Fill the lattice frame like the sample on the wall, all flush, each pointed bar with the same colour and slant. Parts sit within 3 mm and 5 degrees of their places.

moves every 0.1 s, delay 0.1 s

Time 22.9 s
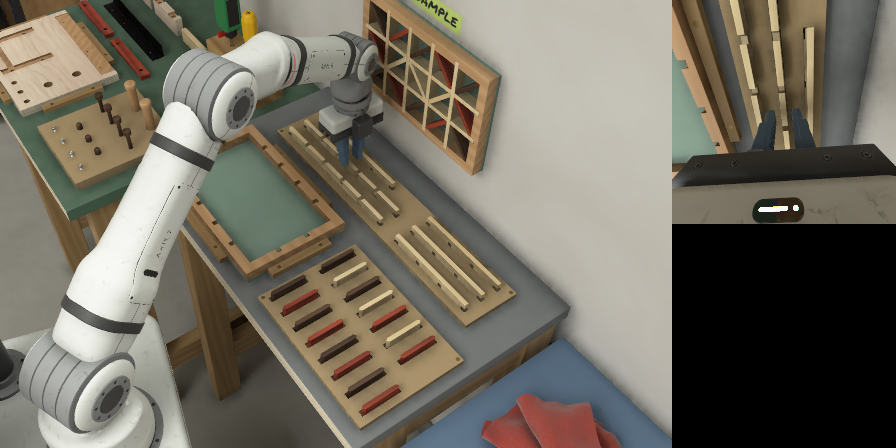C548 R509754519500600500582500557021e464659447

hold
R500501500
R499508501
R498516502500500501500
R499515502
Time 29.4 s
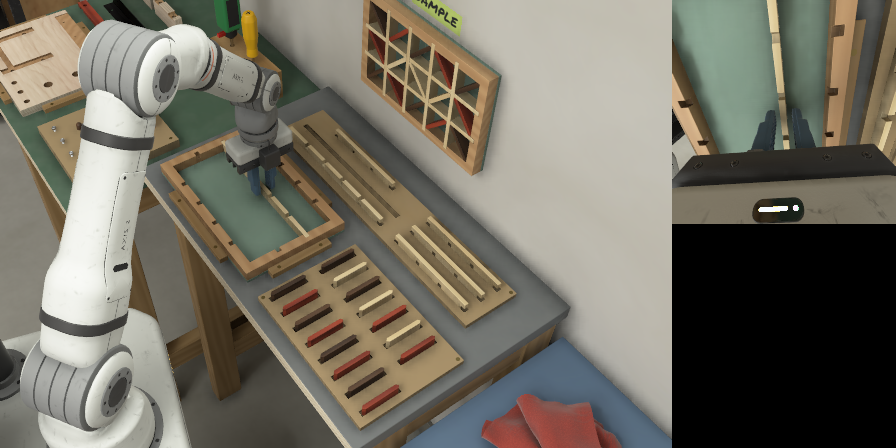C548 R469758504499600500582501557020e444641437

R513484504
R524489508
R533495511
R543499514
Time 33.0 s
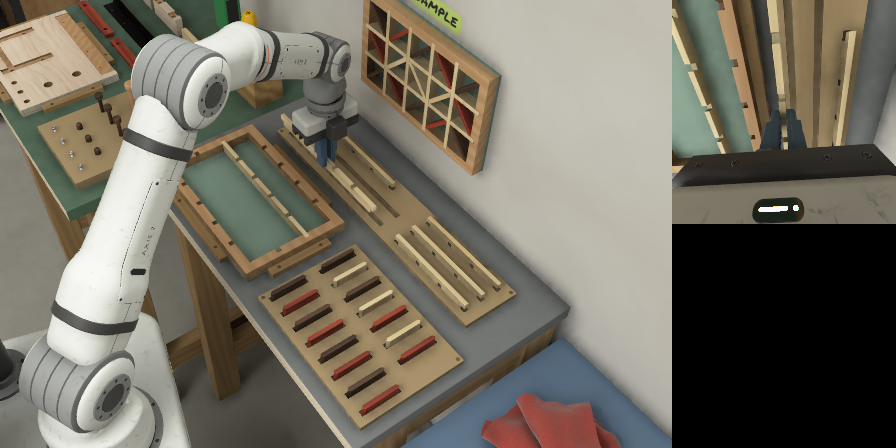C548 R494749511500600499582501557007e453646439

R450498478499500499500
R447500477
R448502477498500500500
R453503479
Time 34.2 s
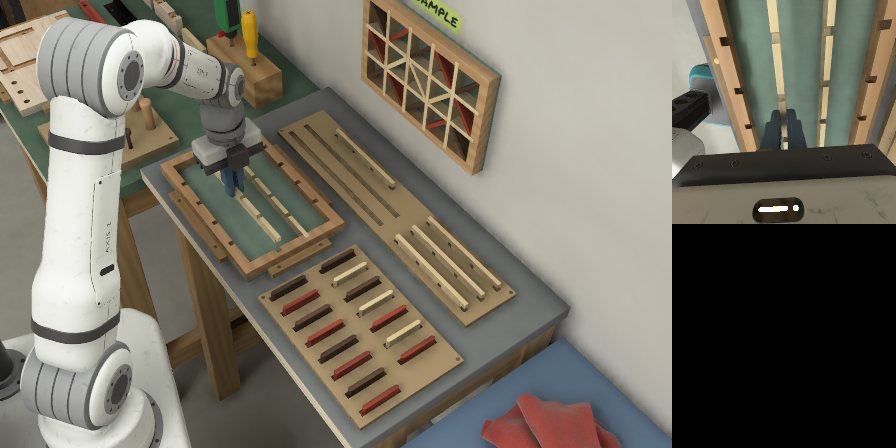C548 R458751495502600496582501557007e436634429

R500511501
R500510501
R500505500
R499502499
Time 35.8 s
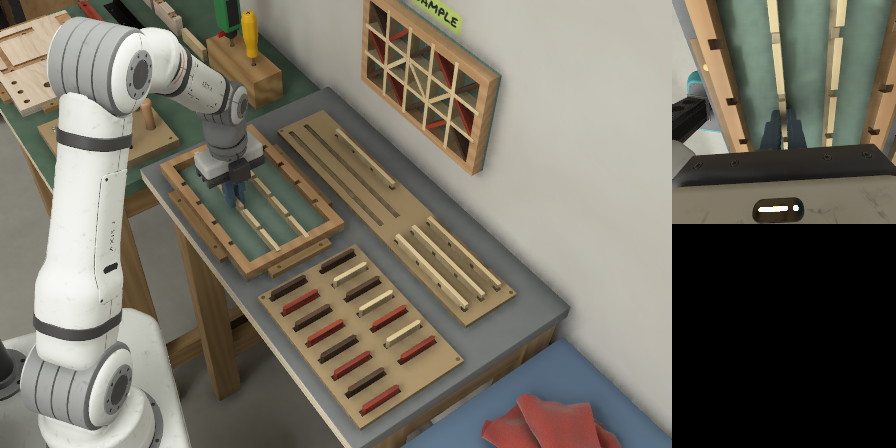C548 R457759495500600500582500557007e437636432

hold
hold
R500501500500500500513
hold
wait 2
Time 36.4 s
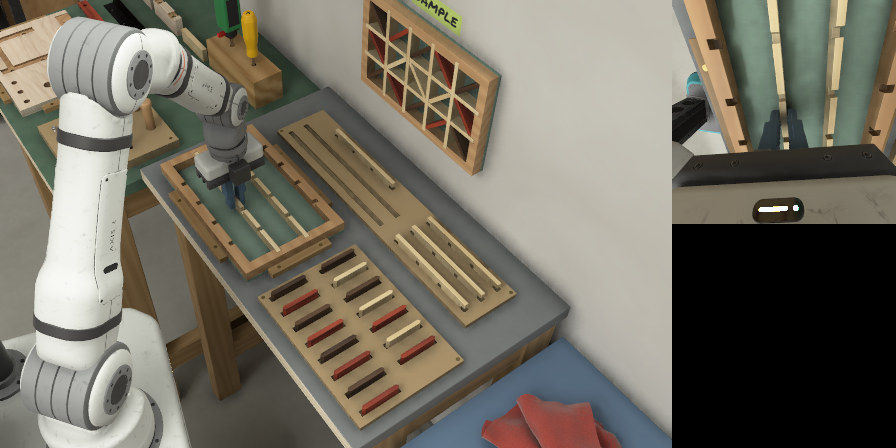C548 R457760495500600500582500557014e437636432

hold
hold
R500495500
R500487500
R503480501
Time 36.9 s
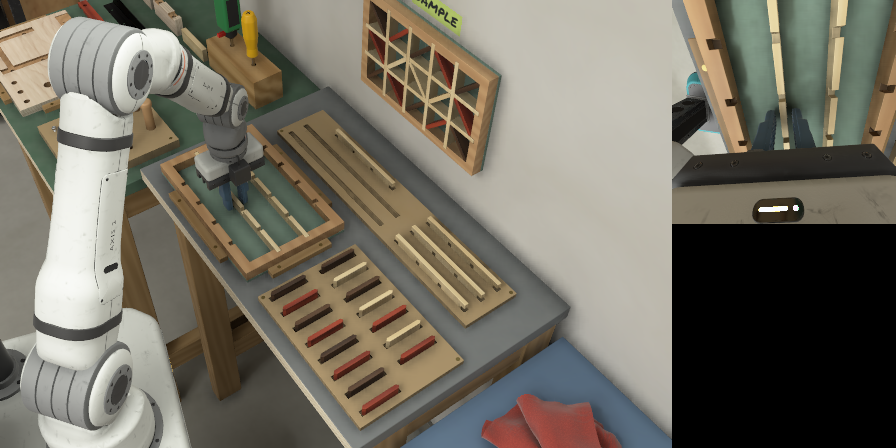C548 R457759495500600500582500557020e437635431

R508478504
R516482508
R526488513
R535495518501500499500
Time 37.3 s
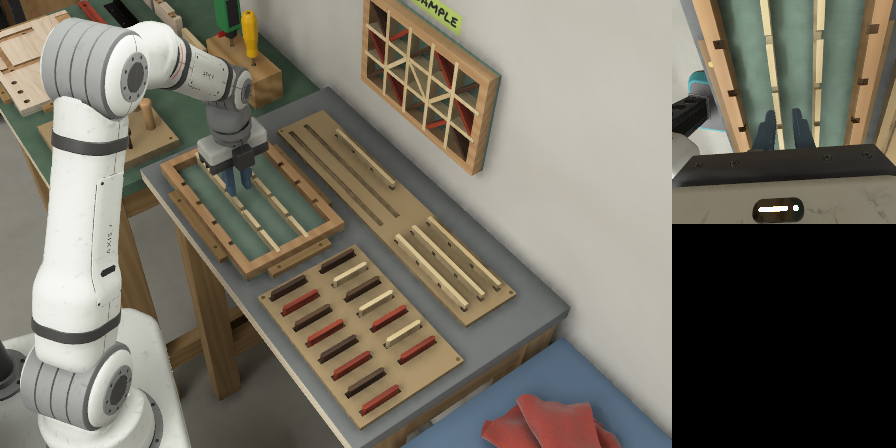C548 R462750498500600500582500557020e439635429

R542498523
R545500524
R547500525500500499500
R546501524
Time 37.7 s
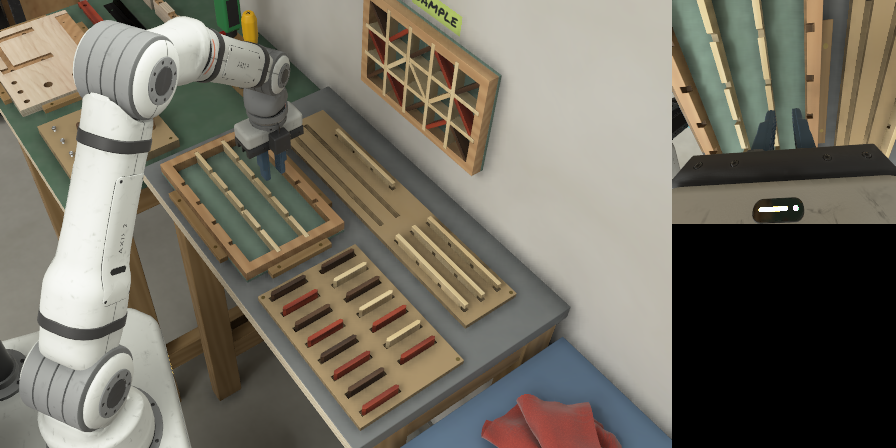C548 R477749506500600501582499557020e445640435

R546500524501500499500
R546501524
R547502524501500498500
R543504523
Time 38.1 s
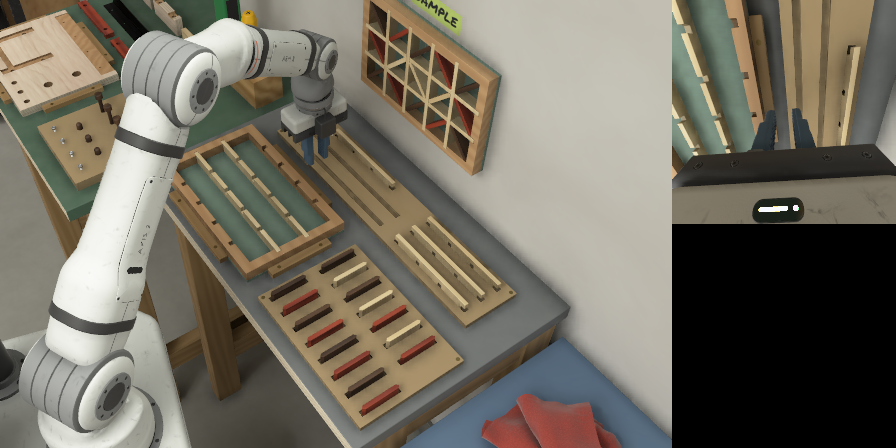C548 R496750516501600501582498557020e455649443

R538506520
R530507516501500499500
R521508511
R512506507
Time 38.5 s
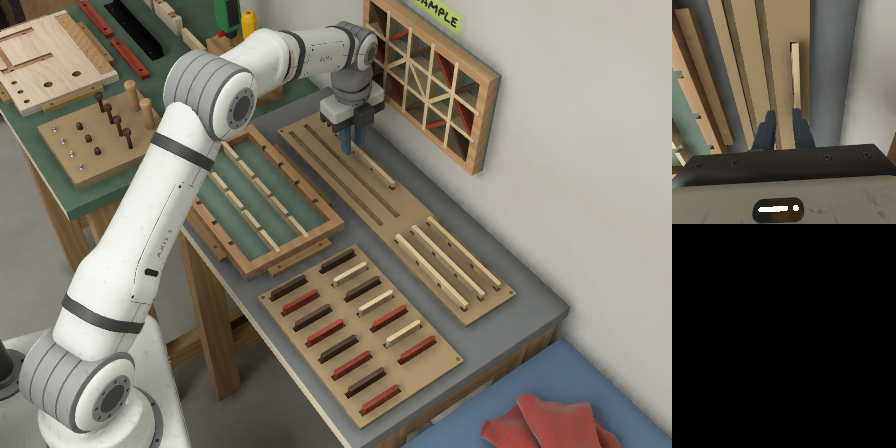C548 R513752525502600502582497557020e465663450

hold
hold
hold
hold
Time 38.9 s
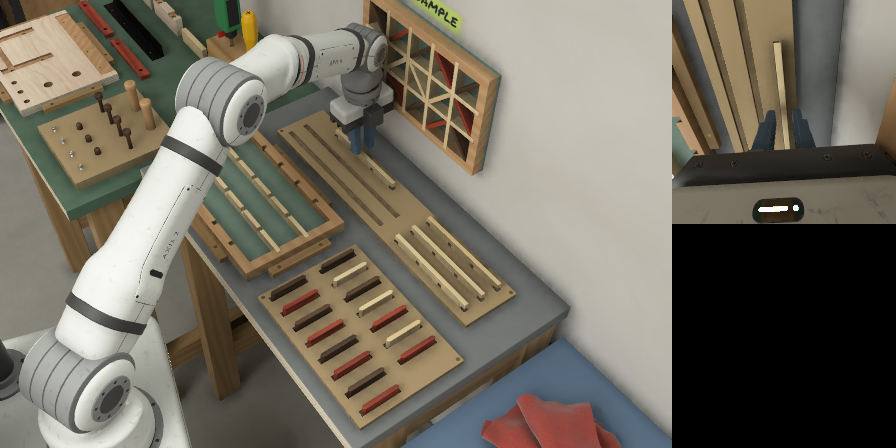C548 R515754526503600503582496557020e466664451

hold
R500509500
R500516500500500499500
R500516501
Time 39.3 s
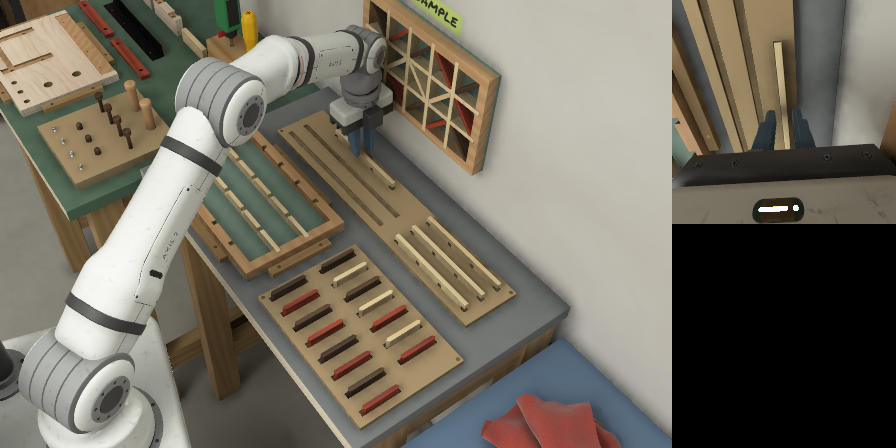C548 R515757527503600502582496557020e466666452

R500508501
hold
hold
R499500499500500500480
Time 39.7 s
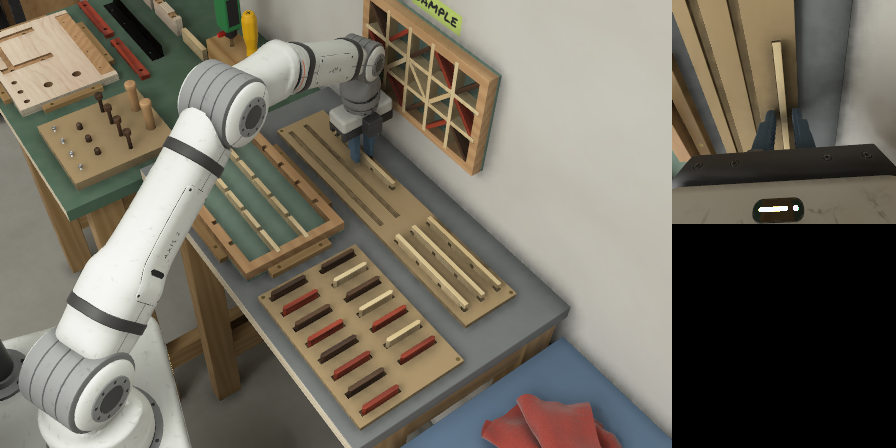C548 R515759527504600503582495557020e467666452

hold
R500500500
hold
hold
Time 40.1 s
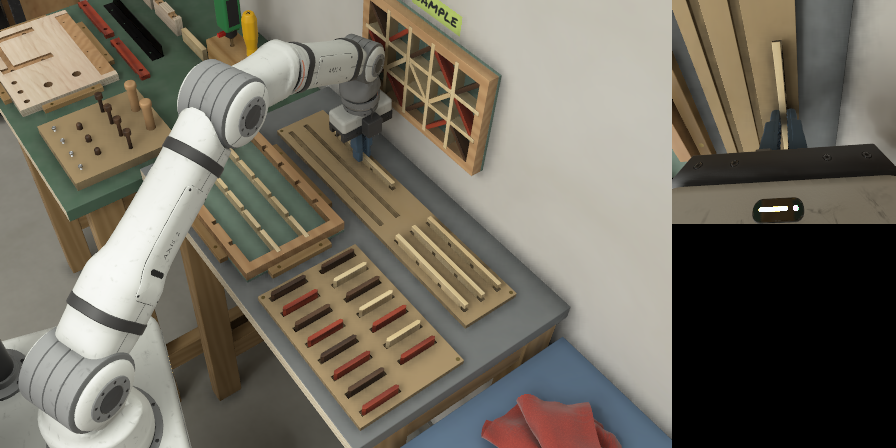C548 R515759527504600503582495557008e467666452

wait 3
R500493500
R499485500
R496477499500495500500
R492475499500489500500
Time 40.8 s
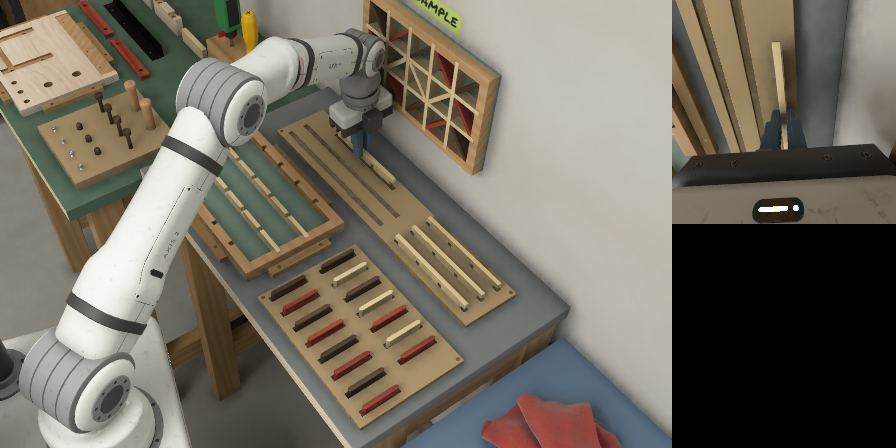C548 R514754527504600503580495559007e466664451

R486481498500485500500
R479489497499482500500
R473496496499481500500
R470498495499481500500
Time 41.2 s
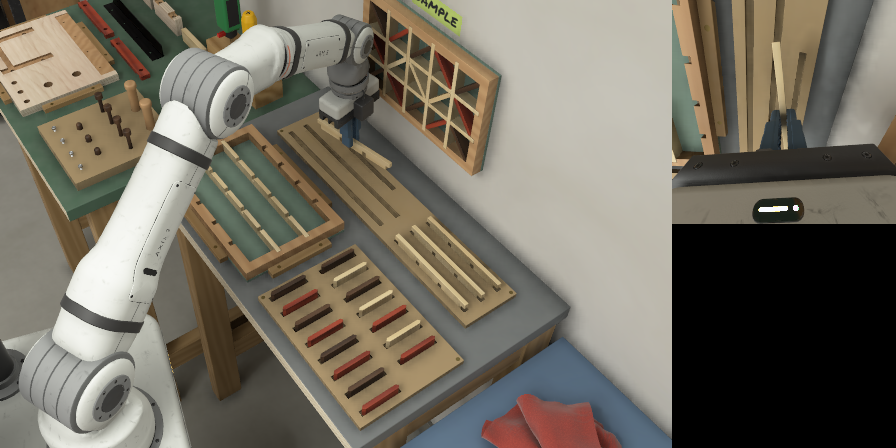C548 R506749525503600503564496577007e461658448

R469499495499481500500
R468499495499481500500
R468500495499481501500
R468500495499481501500
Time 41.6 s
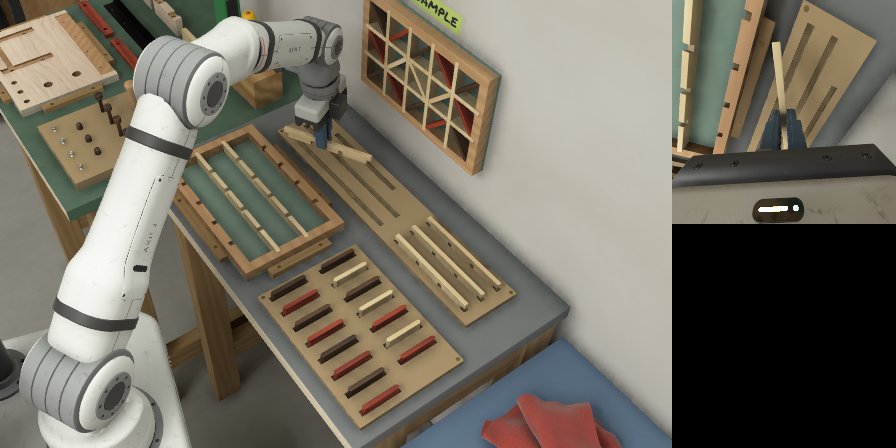C548 R493749523502600503540497592007e454652446

R469499495499481500500
R468500495499481500500
R468500495499481500500
R469500495499482500500
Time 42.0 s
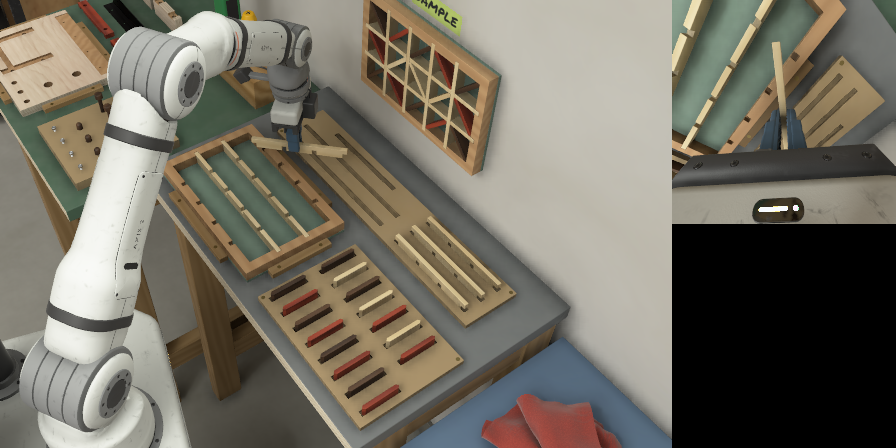C548 R480749521502600502514498599007e448647444

R468499495500482500500
R468499495500481501500
R468499495499481501500
R469500495499481500500
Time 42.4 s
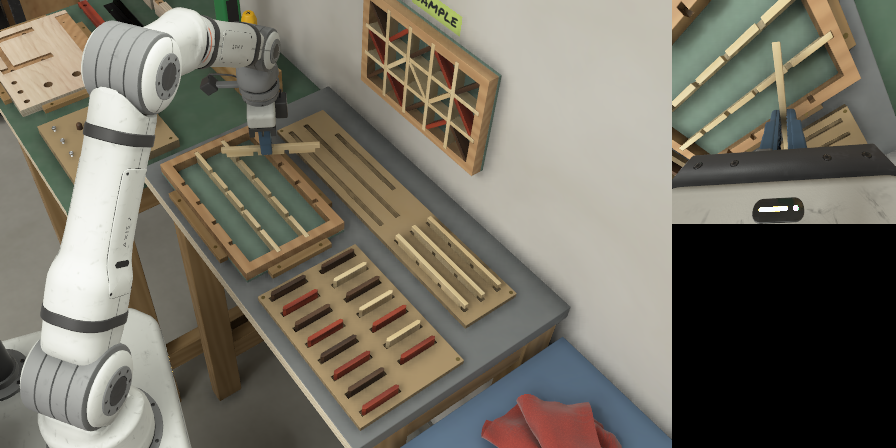C548 R467749519501600502486498599007e441643441

R469501495499481500500
R469502495499481500500
R472504496499481500500
R476507496499482500500
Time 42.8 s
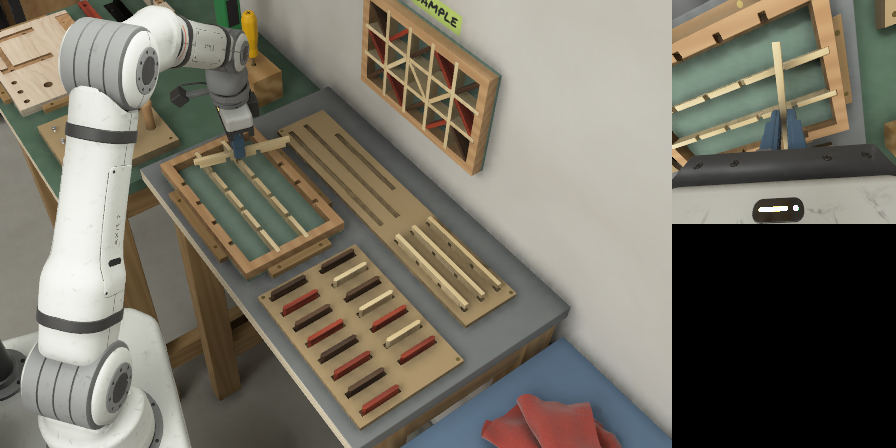C548 R456749517501600501463499593007e437641440

R483508497499484500500
R489508498500486501500
R494505499500492501500
R498502500500497500500
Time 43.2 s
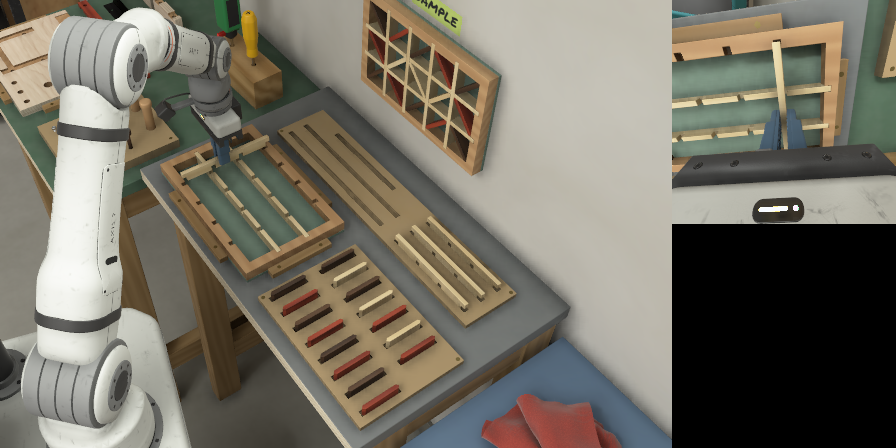C548 R449753516500600501443500582007e434641441

hold
hold
R500500500
R499501501
R499504501499500500500
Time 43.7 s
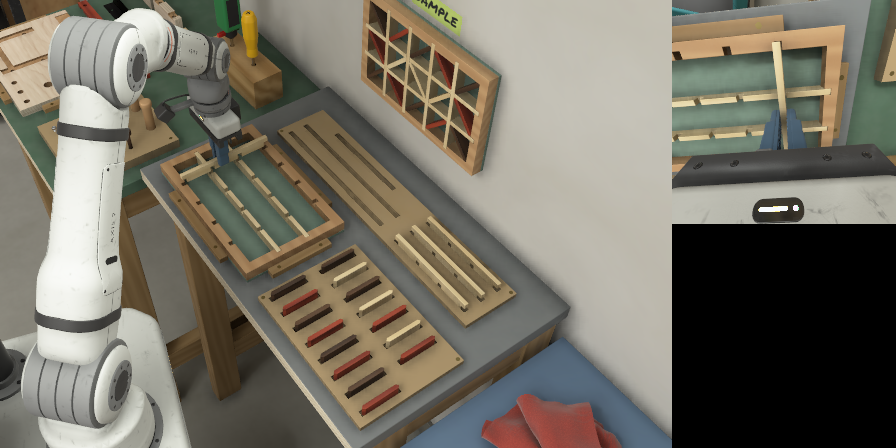C548 R449753516501600501443500582007e434641441

R499506501
R500506499
R500505498
R501506499
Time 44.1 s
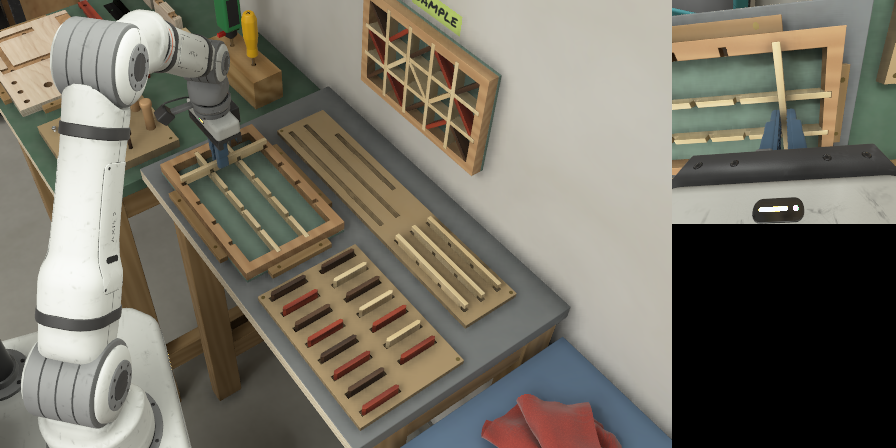C548 R449755516501600500443500582007e434642442

R500505502
R500503501
R500502499
R500502499501500499500
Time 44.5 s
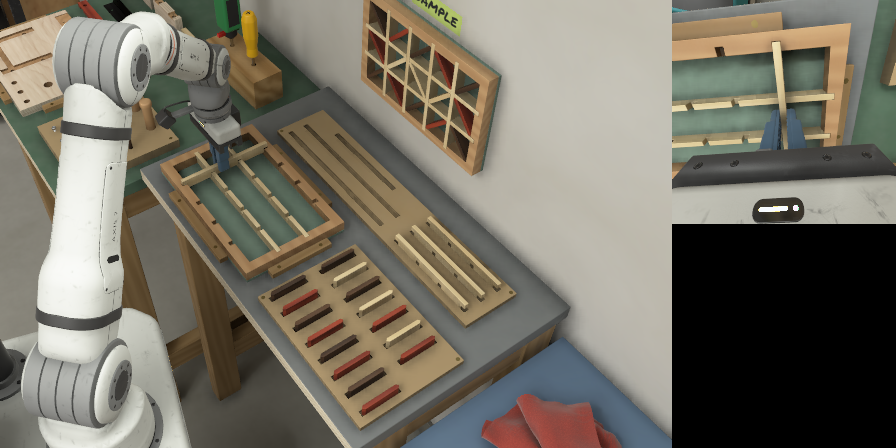C548 R449757516501600500443501582007e434643443

R499502500
R500503500500500500500
R500503499
R500505500
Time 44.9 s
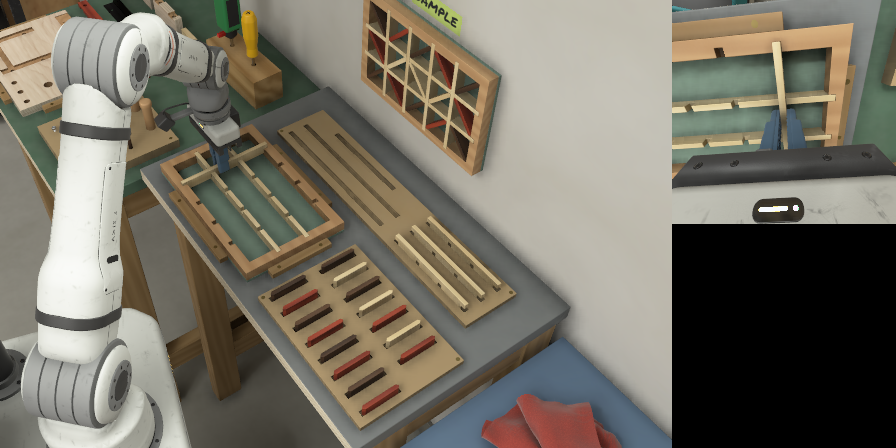C548 R449758516501600500443500582007e434643443

R500504501499500501500
R500503501
R500503500
hold
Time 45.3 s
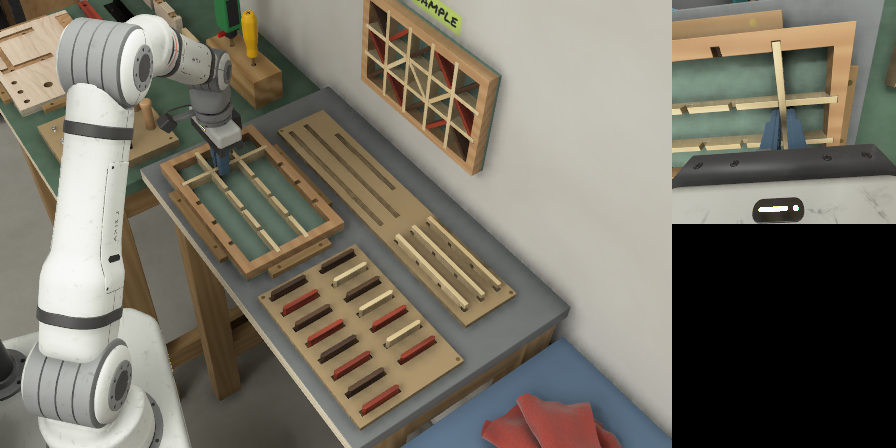C548 R449759516500600500443500582007e434644444

hold
R500502500500500500513
hold
hold
hold
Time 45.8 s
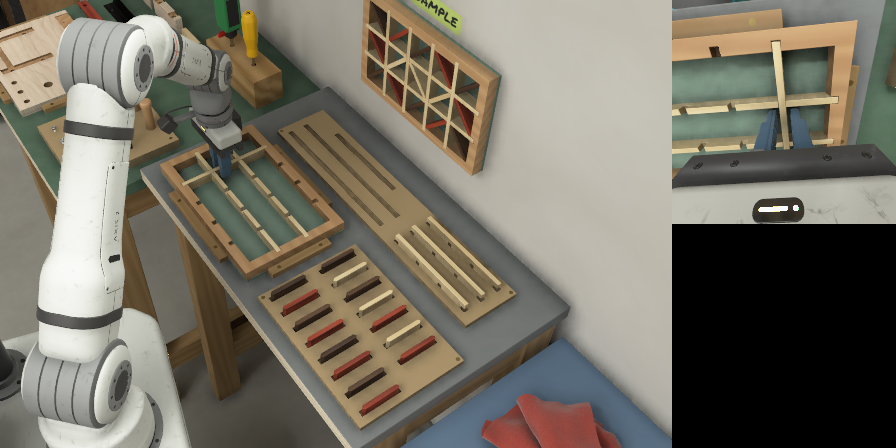C548 R449760516500600499443500582020e434644445

R500495499
R500488500
R502480498500503500500
R507477495500508500500
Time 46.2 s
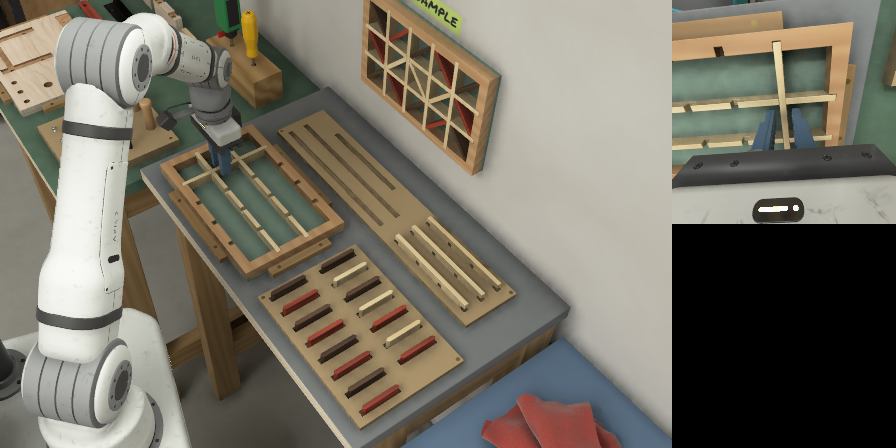C548 R449755516500600500444500583020e434642442

R516480490500513500500
R524487484500517500500
R533493479500519500500
R539497475500519500500
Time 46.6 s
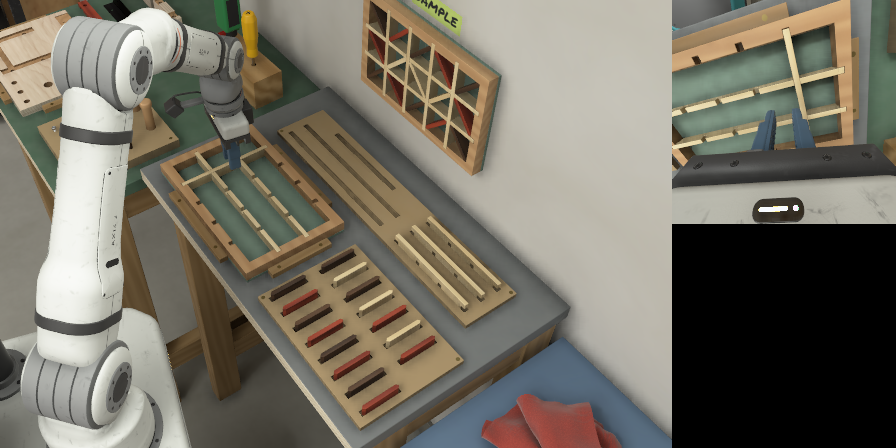C548 R458749510500600500464500593020e437639436

R543499472500519500500
R544500471500519500500
R544500471500519500500
R544500471500519500500
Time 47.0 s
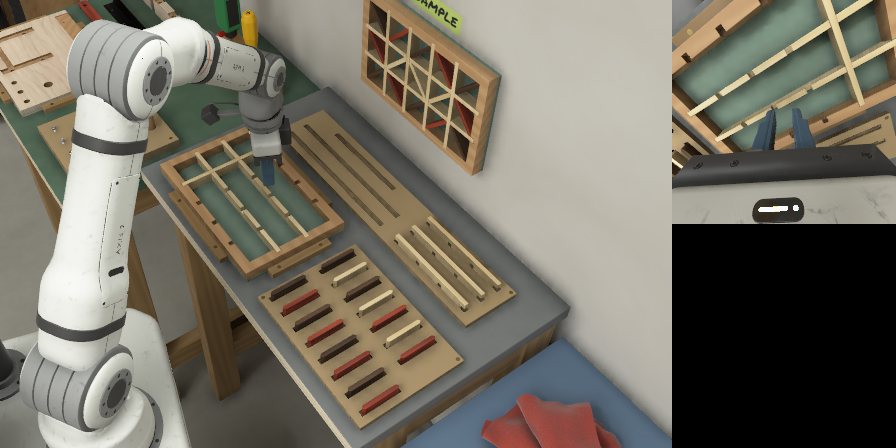C548 R474749500499600500487500599020e443637432

R544500471500519500500
R544500471499519500500
R544500472499518499500
R544500472500518499500
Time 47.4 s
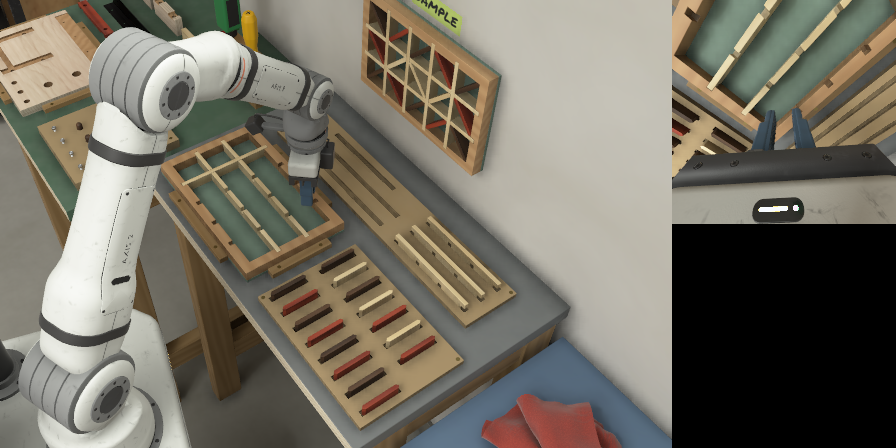C548 R495749487499600500518500598020e452637425

R544500471500519500500
R544500471500519500500
R544500472500519500500
R544500472500519499500
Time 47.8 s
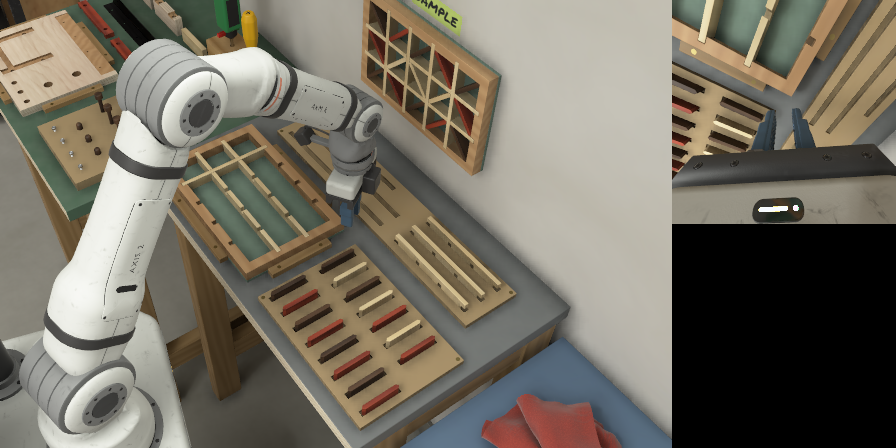C548 R514749475499600501544500590020e461638421

R544501471499519499500
R544502472499519499500
R541505473500519500500
R537508476500519500500
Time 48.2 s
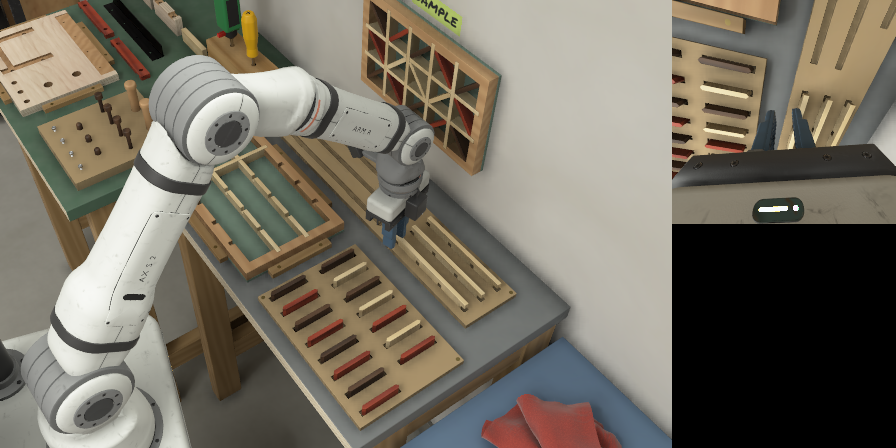C548 R532750464499600500567500574020e470641417

R529510481500517500500
R520510488500515499500
R511508493500511499500
R504504497
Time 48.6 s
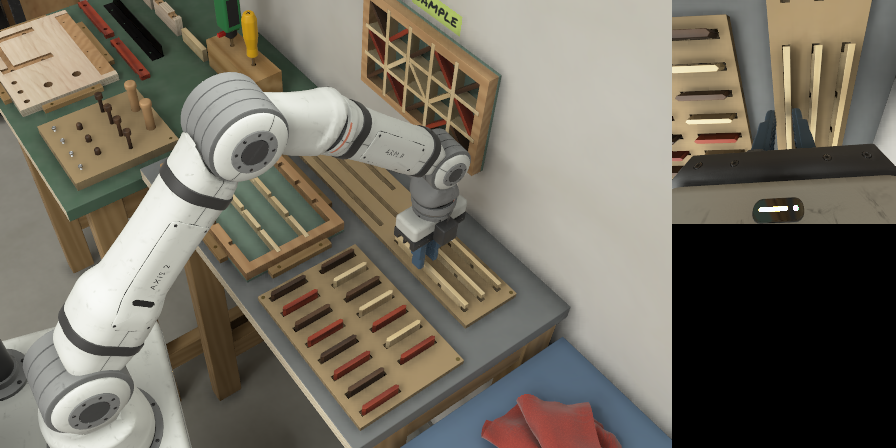C548 R541754458499600501581500558020e476645416

hold
hold
hold
R501507502
R502514503
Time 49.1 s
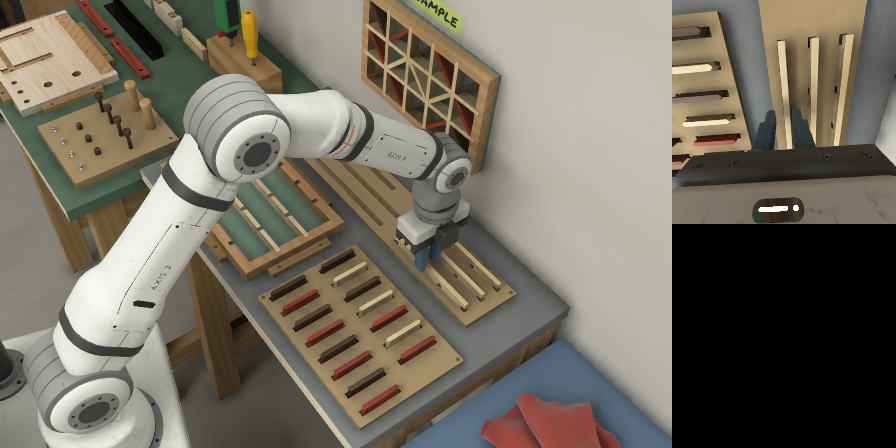C548 R542755458500600500582500558020e476645416

R502514503
R501507501
R499502500500501500500
hold
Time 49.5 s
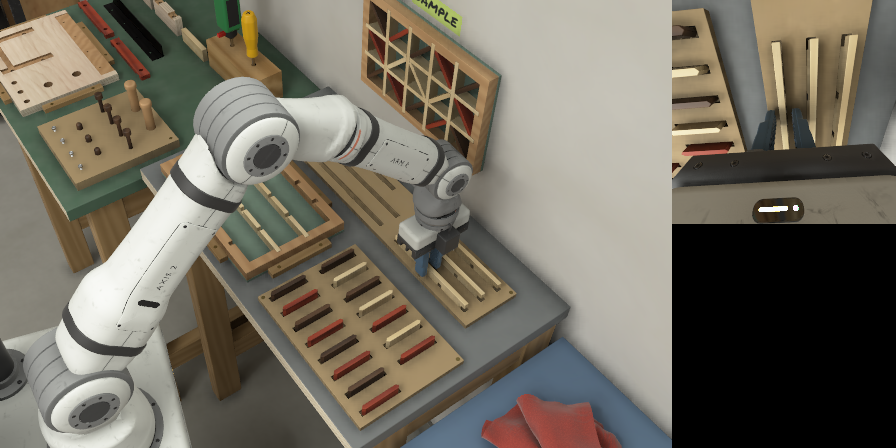C548 R542759459500600500582500558020e478647417

hold
R500500500500499500480
hold
hold
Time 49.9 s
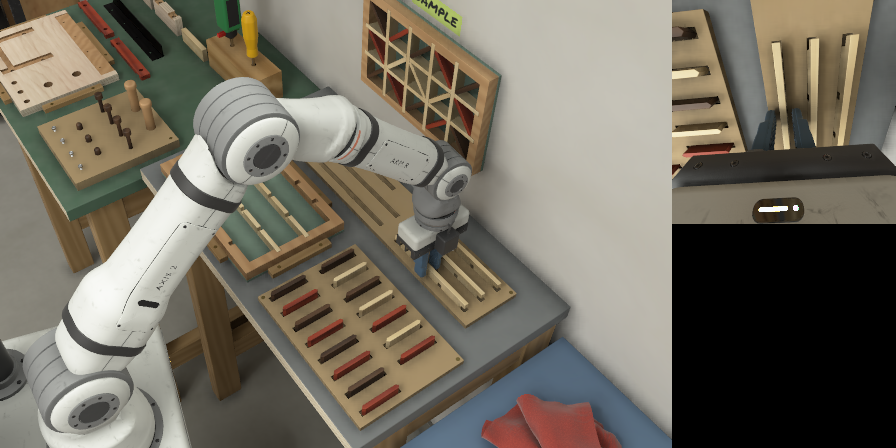C548 R542760459499600500582500557020e479647418

hold
hold
hold
hold
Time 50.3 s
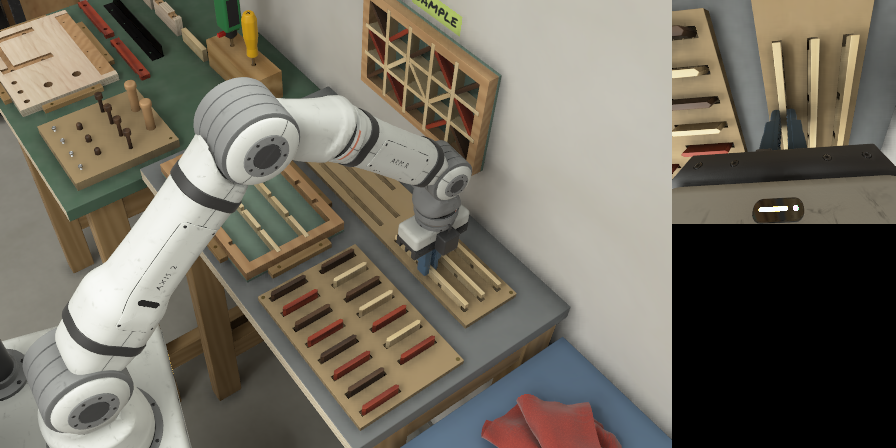C548 R542760459499600500582500558007e479647418

hold
R500492499
R499484500
R495476502500495500500
R490474506500489500500
R482480510500485500500
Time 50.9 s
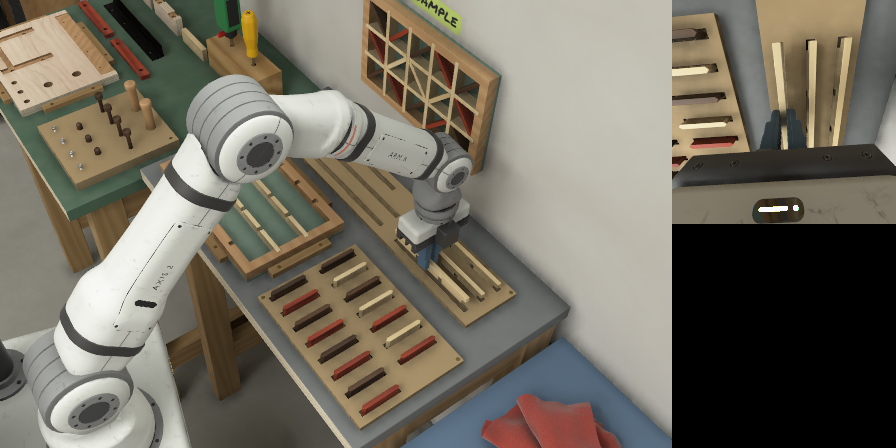C548 R541753459499600500579500561007e475644416

R474488514499482500500
R466495519499481500500
R461498522500481500500
R459500522500481500500
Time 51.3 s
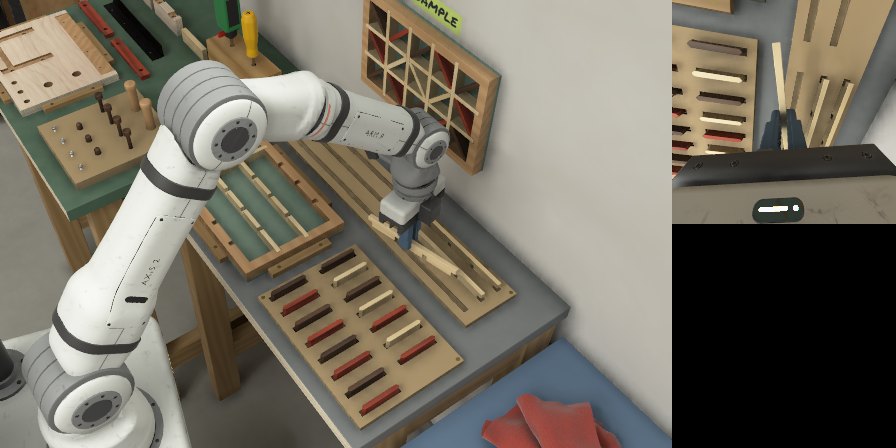C548 R531748464500600499564501577007e469640417

R460500522500481500500
R460500523500481501500
R460499523500481501500
R459499522500481500500
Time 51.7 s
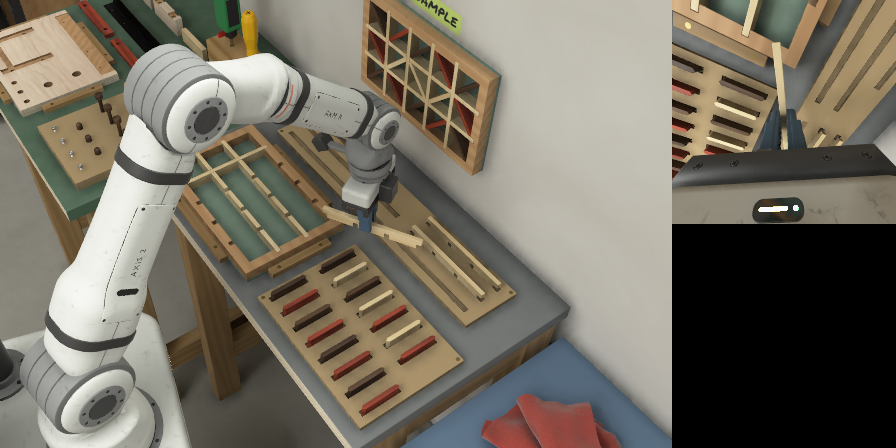C548 R512748475500600499537501593007e458637421

R459499522501481500500
R459500522500481500500
R460500522500482500500
R460500523500482500500
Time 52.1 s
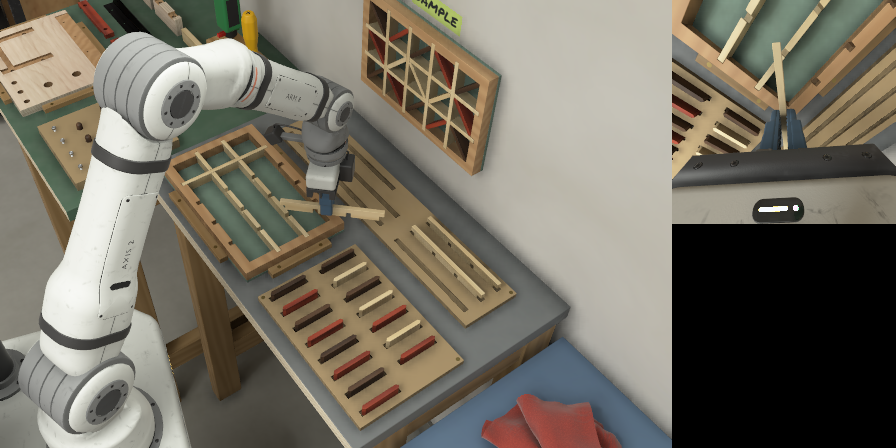C548 R495748484501600499510501599007e450635423

R460499523500481501500
R460500523500481501500
R460500522500481500500
R459501522501481500500
